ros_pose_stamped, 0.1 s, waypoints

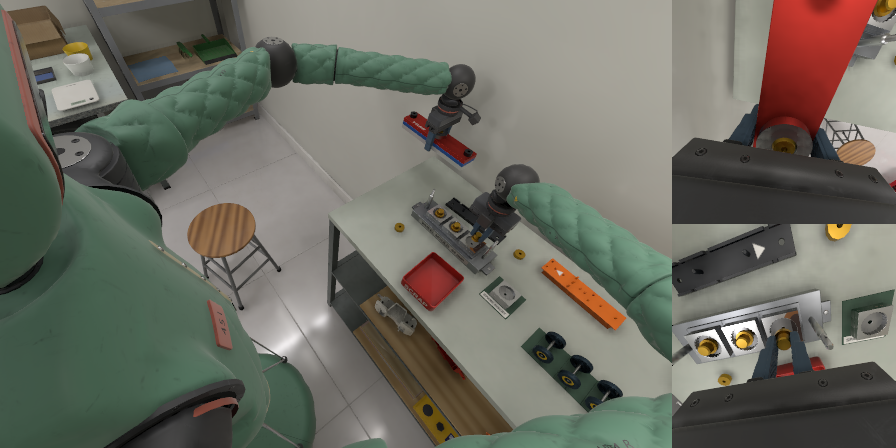R 840 -91 92, 0 0 -100, 0 -100 0, 19. L 959 216 157, 0 0 -100, -100 0 0, 58. Base. Camera 205 -231 788, 37 46 -81, 81 -58 3
right_pose: {position: {x: 0.8399, y: -0.0914, z: 0.0923}, orientation: {x: 1.000, y: 0.001, z: 0.000, w: 0.001}}
right_gripper: {position: 0.0187}
left_pose: {position: {x: 0.9595, y: 0.2160, z: 0.1569}, orientation: {x: 0.708, y: -0.707, z: 0.000, w: 0.000}}
left_gripper: {position: 0.0580}
base: {forward: 0.0000, left: 0.0000, turn_left: 0.000}

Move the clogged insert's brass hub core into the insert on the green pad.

right_pose: {position: {x: 0.8340, y: -0.0995, z: 0.1523}, orientation: {x: 1.000, y: 0.005, z: 0.002, w: 0.001}}
right_gripper: {position: 0.0087}
left_pose: {position: {x: 0.9594, y: 0.2162, z: 0.1632}, orientation: {x: 0.708, y: -0.707, z: 0.001, w: -0.002}}
left_gripper: {position: 0.0438}
base: {forward: 0.0001, left: 0.0000, turn_left: 0.000}
